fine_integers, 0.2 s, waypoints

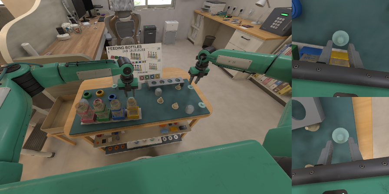R 612 -438 804, 1 0 -100, -6 -100 0, 35. L 560 23 805, 0 0 -100, -5 -100 0, 35. Base. Camera 132 -14 1278, 64 -10 -77, -15 -99 0
61168,-43751,80442,-31397,899,-127,3456,55974,2294,80452,-31363,758,8,3452,0,0,0

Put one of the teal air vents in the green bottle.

61161,-43741,80448,-31397,901,-126,3456,55957,2229,78569,-31370,760,10,3453,1,2,-2
